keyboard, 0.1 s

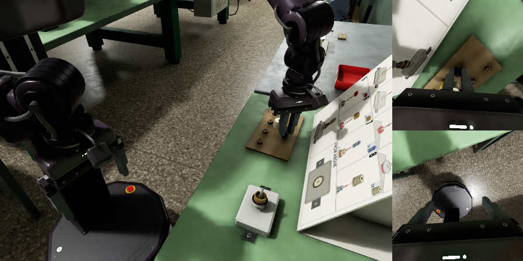R -196 371 293, 0 100 0, -62 0 -79, 110. L 230 451 543, 0 100 0, -99 0 -16, 14. Base. Camera 490, -2 63 77, 100 4 0

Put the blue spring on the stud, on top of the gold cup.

L> r7 x4
